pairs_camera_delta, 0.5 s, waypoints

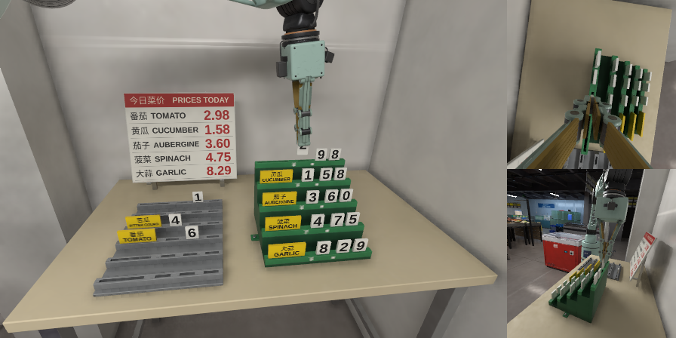R 140 -89 706, 11 90 43, 12 41 -90, 5. Base. Camera 456, 1 -91 -41

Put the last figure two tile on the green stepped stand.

position x=+5 y=+7 z=+3 rotation rx=+0.0 ry=+0.4 rz=-0.8 grip=-5 | base forward=+0 left=+0 turn_left=+0.0
